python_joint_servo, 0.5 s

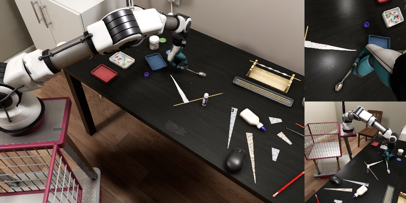R joints 82 68 41 66 136 -61 63, 584 -766 43, -13 -59 -80, 16 78 -60, 0, tips 15 36 124, 17 55 125, 7 44 66, -10 41 59. Camera -313 -539 882, 64 -5 -77, -8 -100 0
arm.servo_j([1.429, 1.180, 0.722, 1.147, 2.368, -1.073, 1.107])
arm.gripper.move(0.000)
arm.move_thumb(0.015, 0.036, 0.124)
arm.move_index(0.017, 0.055, 0.125)
arm.move_middle(0.007, 0.044, 0.066)
arm.move_ring(-0.010, 0.041, 0.059)

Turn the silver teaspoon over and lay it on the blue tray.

arm.servo_j([1.462, 1.109, 0.807, 1.071, 2.413, -1.255, 0.871])
arm.move_thumb(0.016, 0.040, 0.123)
arm.move_index(0.017, 0.053, 0.124)
